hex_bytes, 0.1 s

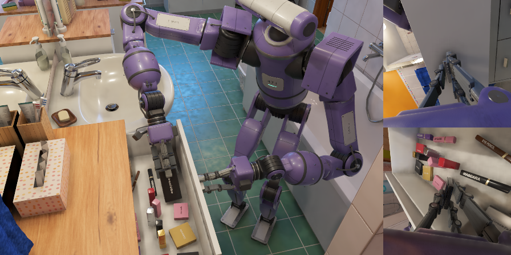R -83 861 756, 21 74 -64, -22 68 70, 17. L 36 852 705, -98 4 -21, 4 100 1, 10. Camera 948, 0 66 75, 100 0 0

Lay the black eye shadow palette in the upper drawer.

80283C7F77C681580CE66800800800800800800FFF
